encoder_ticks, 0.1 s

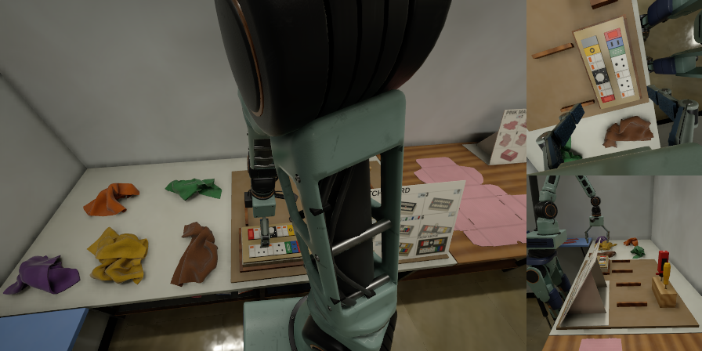R joints -50 17 -34 137 20 30 89, 333 105 186, 0 0 -100, -100 -2 0, 130. Torso joints 423. Base. Camera 0 129 780, 69 -5 -73, -8 -100 0
1477,2246,1660,3605,2277,2392,3055,130,423,0,0,2048

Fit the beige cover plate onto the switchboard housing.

done
